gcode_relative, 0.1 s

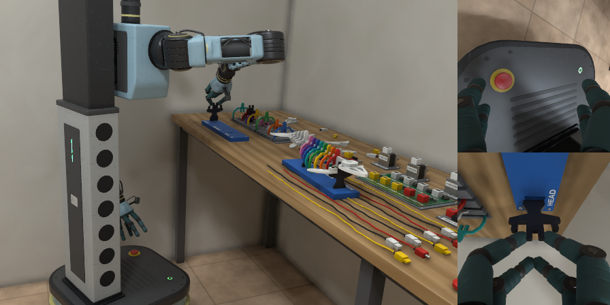R 466 32 875, 28 64 -72, -94 35 -5, 17, tips 19 -14 130, 19 18 131, -19 6 130, -19 -6 130. L 126 108 345, 19 -50 -85, -5 -87 50, 112, tips 19 66 131, 19 -66 131, -19 -66 131, -19 66 131. Base. Camera -768 -1312 1173, 68 68 -27, 72 -69 5

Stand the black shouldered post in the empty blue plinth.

T1 G91 G1 X0.2 Y-0.3 Z-0.7 A0.0 B0.0 C0.0 S2.1
T1 M100 (thumb) 0.0 -1.0 0.8
T1 M100 (index) 0.0 -1.0 -1.4
